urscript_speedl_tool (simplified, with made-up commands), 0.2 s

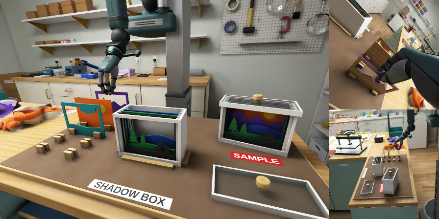R -214 135 601, -5 100 -6, -31 -7 -95, 1, tips 15 39 125, 21 56 125, 4 55 126. Base. Camera 263, -1 34 94, 100 3 0

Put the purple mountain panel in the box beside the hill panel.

speedl(in_tool([0.000, 0.000, 0.000, 0.00, 0.00, 0.00]), a=5)
rq_move(255)
set_thumb([0.000, -0.010, -0.003])
set_index([0.000, -0.013, 0.001])
set_middle([0.000, 0.014, -0.003])
set_base([0.000, 0.000, 0.00])
